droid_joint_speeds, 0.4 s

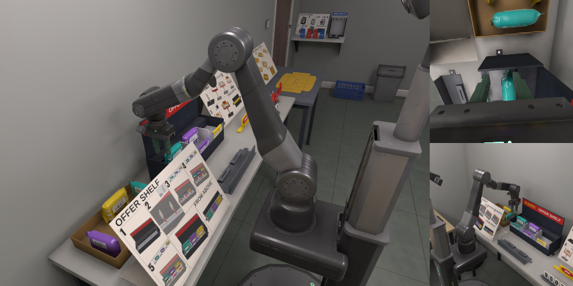R joints -6 36 79 0 65 -83, 581 -12 194, 0 0 -100, 100 -1 0, 42. Torso joints 508. Base. Camera 4 684 784, 37 -75 -54, -91 -42 -4

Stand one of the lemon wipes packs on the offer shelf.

[-0.45, 0.02, -0.01, 0.00, -0.01, 0.45, 0.62, 0.000, 0.000, 0.000, 0.000]
